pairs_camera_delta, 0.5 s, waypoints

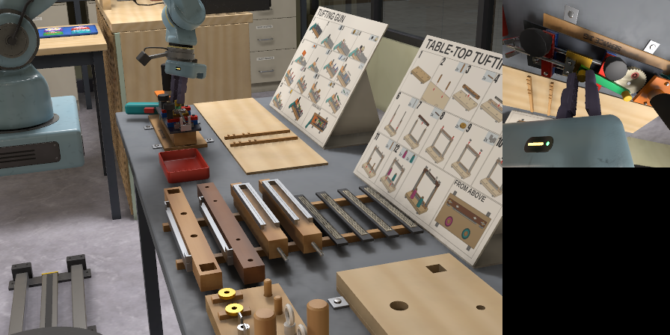R -178 -166 1596, -11 98 19, -71 -21 67, 12. Base. Camera 1218, -4 -94 -33

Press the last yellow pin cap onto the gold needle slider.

position x=+1 y=+13 z=+5 rotation rx=+0.1 ry=+0.0 rz=-0.1 grip=-5 | base forward=+0 left=+0 turn_left=+0.0
